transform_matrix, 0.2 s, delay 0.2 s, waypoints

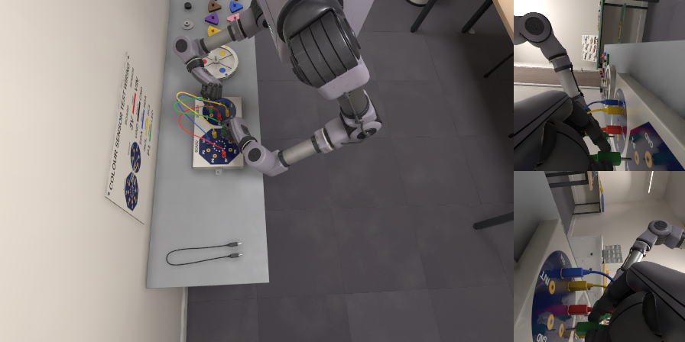R 232 -75 872, 26 74 -62, -83 50 25, 0, tips 16 37 124, 21 58 126, 5 45 63, -12 43 57, -28 40 51. L 204 36 871, 65 -45 -62, 38 89 -25, 1, tips 14 -35 124, 21 -57 125, 5 -45 63, -12 -43 57, -28 -40 52. Base. Camera 279 571 1812, -15 -35 -92, -97 25 6
right matrix: -0.497 -0.827 0.261 0.232 -0.444 0.502 0.742 -0.075 -0.745 0.253 -0.617 0.872; gripper: 0.000; thumb: 0.016 0.037 0.124; index: 0.021 0.058 0.126; middle: 0.005 0.045 0.063; ring: -0.012 0.043 0.057; little: -0.028 0.040 0.051
left matrix: -0.662 0.378 0.647 0.204 0.070 0.891 -0.449 0.036 -0.746 -0.252 -0.616 0.871; gripper: 0.001; thumb: 0.014 -0.035 0.124; index: 0.021 -0.057 0.125; middle: 0.005 -0.045 0.063; ring: -0.012 -0.043 0.057; little: -0.028 -0.040 0.052
base: 0.000 0.000 0.000

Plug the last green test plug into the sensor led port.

right matrix: -0.499 -0.827 0.260 0.233 -0.440 0.501 0.745 -0.074 -0.746 0.257 -0.614 0.868; thumb: 0.017 0.044 0.122; index: 0.020 0.050 0.123; ring: -0.012 0.043 0.056
left matrix: -0.662 0.378 0.647 0.203 0.070 0.891 -0.449 0.035 -0.746 -0.252 -0.616 0.866; gripper: 0.000; thumb: 0.016 -0.042 0.122; index: 0.020 -0.050 0.123; ring: -0.012 -0.043 0.056; little: -0.028 -0.039 0.051
base: 0.000 -0.001 0.001
